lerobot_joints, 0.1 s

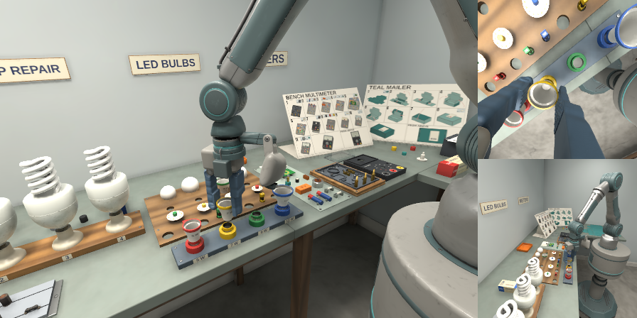R joints -42 25 119 0 38 -83, 372 303 80, -1 -2 -100, -82 -58 2, 43. Torso joints 136. Base. Camera -42 502 385, 82 -43 -37, -48 -87 -6
{"j1.pos": -41.7, "j2.pos": 24.5, "j3.pos": 118.9, "j4.pos": -0.5, "j5.pos": 37.7, "j6.pos": -83.3, "grip.pos": 48, "t1.pos": 136.1, "forward.pos": 0.0, "left.pos": 0.0, "turn_left.pos": 0.0}

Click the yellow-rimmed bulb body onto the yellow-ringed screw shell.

{"j1.pos": -42.4, "j2.pos": 24.8, "j3.pos": 119.1, "j4.pos": 0.4, "j5.pos": 37.2, "j6.pos": -83.2, "grip.pos": 35, "t1.pos": 136.1, "forward.pos": 0.0, "left.pos": 0.0, "turn_left.pos": 0.0}
